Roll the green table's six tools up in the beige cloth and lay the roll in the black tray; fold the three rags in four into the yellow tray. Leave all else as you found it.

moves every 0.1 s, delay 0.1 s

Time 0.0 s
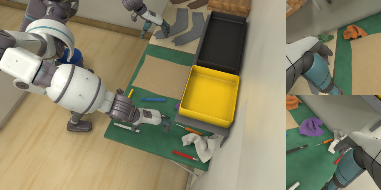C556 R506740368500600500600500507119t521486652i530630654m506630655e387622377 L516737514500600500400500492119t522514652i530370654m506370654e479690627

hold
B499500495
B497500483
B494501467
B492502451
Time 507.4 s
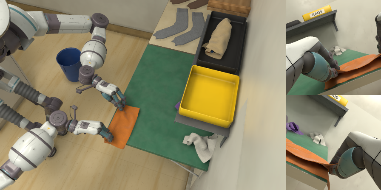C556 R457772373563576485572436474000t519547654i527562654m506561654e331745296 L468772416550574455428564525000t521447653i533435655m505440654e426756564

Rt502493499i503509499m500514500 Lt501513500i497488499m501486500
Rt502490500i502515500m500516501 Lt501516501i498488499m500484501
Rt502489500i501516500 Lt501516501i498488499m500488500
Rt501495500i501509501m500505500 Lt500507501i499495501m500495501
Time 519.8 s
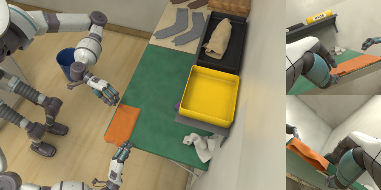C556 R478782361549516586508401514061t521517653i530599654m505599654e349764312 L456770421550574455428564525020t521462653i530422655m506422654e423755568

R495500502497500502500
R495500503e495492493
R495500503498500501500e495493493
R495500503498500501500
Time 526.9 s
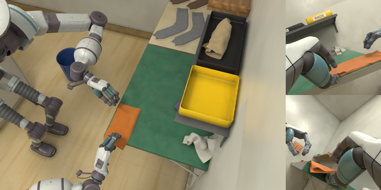C556 R464774369547531583515405527035t522528654i530584655m506584654e332753299 L456770421550574455428564526020t521462653i530422655m506422654e423755568

Rt500507499i500495500m500495500
Rt500508499i500495500m500495500
Rt500508499i500495500m500495500
Ri500495500m500495500
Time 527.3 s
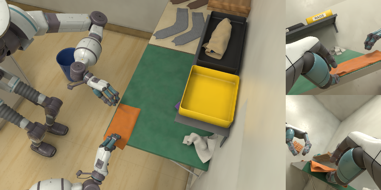C556 R464774369547531583515405527026t521531654i530578655m506578654e332753299 L456770421550574455428564526020t521462653i530422655m506422654e423755568

Rt500508499i500495500m500495500
Rt500508499i500495500m500495500
Rt500508499i500495500m500495500
Rt501509499i500494500m500495500
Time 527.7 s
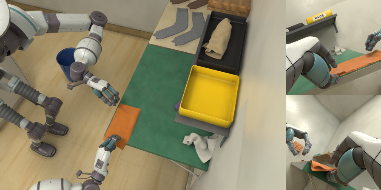C556 R464774369547531583515405527018t521533654i529572655m506572655e332753299 L456770421550574455428564526020t521462653i530422655m506422654e423755568

Rt501509499i500494500m500495500
Rt501510499i500494500m500495500
Rt501510499i500494500m500495500
Rt501511499i500494499m500495500
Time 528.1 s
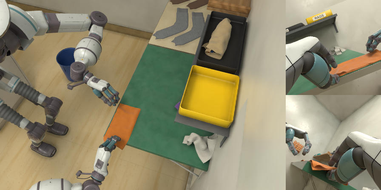C556 R464774368547531582515405527010t521535654i530565655m506566655e332753299 L456770421550574455428564526020t521462653i530422655m506422654e423755568

Rt501512499m500495500
Rt501513498
R501499503t500514498
R501499503t501515498
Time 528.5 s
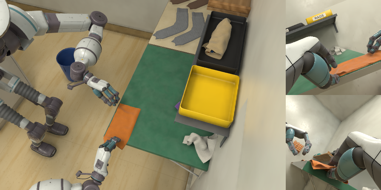C556 R464774368547531582515405527002t521538655i529560654m506561655e332753299 L456770421550574455428564526020t521462653i530422655m506422654e423755568

R501499503
R501499503t501515498
R500500503t501514496i500497499m500498499
R500500503t502524493i500491497m500495498
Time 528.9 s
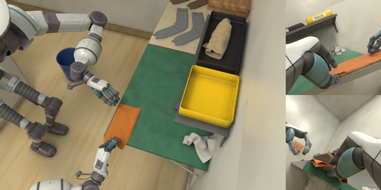C556 R463774368547531582515405527000t521542656i530561654m506561655e332753299 L456770421550574455428564526020t521462653i530422655m506422654e423755568

R501501503t504532488i499484493m501492495
R501501502t504535486i499482492m501492495
R500501502
R500502502
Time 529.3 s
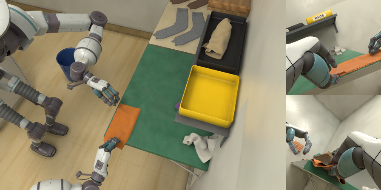C556 R463775368547531583515405527000t520545655i528562654m507560654e332753299 L456770421550574455428564526020t521462653i530422655m506422654e423755568

R500503501t505534487
Re503498500
R500503500
R500503500
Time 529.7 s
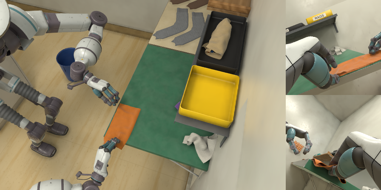C556 R463776368547531583515405527000t519545655i526562654m506560654e332753299 L456770421550574455428564525020t521462653i530422655m506422654e423755568

hold
R500502500t505530489i503484493m500493496
Rt505533488i502482493m500492496
Rt505534487i501481492
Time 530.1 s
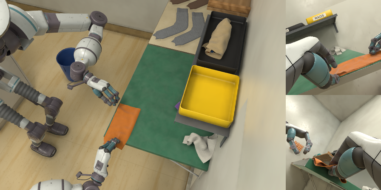C556 R463776368547530583515405527000t520545655i531561655m506560654e332753299 L456770421550574455428564525020t521462653i530422655m506422654e423755568

Ri495483493
hold
Rt505529489i499483493m502492496
Rt506522493i502487495m502493497
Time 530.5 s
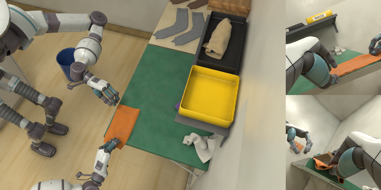C556 R463777368547531583515405527000t517547654i527562654m505562655e332753299 L456770421550574455428564525020t521462653i530422655m506422654e423755568

Rt506517495i503490497m501495498
hold
Rm500494497
hold
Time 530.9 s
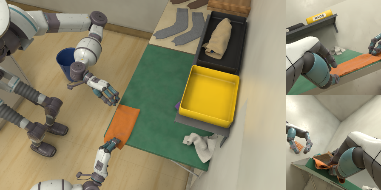C556 R463777368547531583515405527000t519546654i531561654m505562655e332753299 L456770421550574455428564525020t521462653i530422655m506422654e423755568

hold
R500497501499500501500
R501494501498500502500
R501488503496500502500
R501483505495500502500
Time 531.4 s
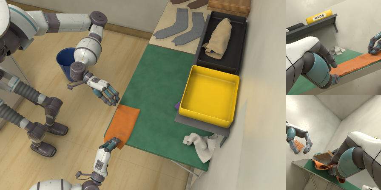C556 R463775368547534582517406529000t519546655i531561654m505562655e332751298 L456770421550574455428564526020t521462653i530422655m506422654e423755568

R502478506494500503500t504520494m501494497 L500500500
R503476508494500504500t504522493i498489496
R503476506494500504500t505524492i498488495m501493496
R503477506493500504500t504518495i499491497m501494497
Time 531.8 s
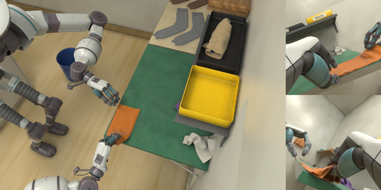C556 R464766371545543578522410537000t518547654i530562655m506562655e332743295 L456770421550574455428564525020t521462653i530422655m506422654e423755568

R503477506493500504500t504519494i499490496
R503476508494500504500
R503475510494501504500t504518495i499491497m500494497
R504473511493502504500
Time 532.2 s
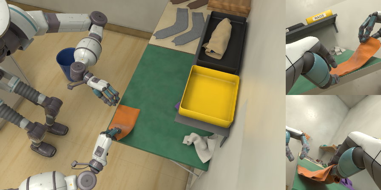C556 R466757374542553574527415545000t518546654i530561654m506562655e332734293 L456770421550574455428564525020t521462653i530422655m506422654e423755568

R505472512492503505500t504519494i499490496
R505472513492503505500t504522493i498488495m501493496
R505472514493503505500t505524492i498486495m501492496
R505472514493503504500t505526490i499484493m501491495
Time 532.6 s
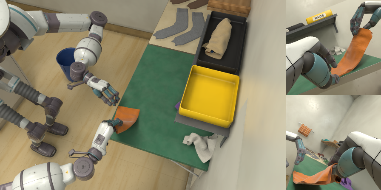C556 R468746379541563566535423553000t518547654i530563655m505563655e334722291 L456770421550574455428564525020t521462653i530422655m506422654e423755568

R505472513494504503500t506529489i499482492m501490495
R504472513495505503500t506531488i498481492m501489495e504466499
R504474512496505502500t504524491i496486494m501491496
R504475512497505501500t504525491
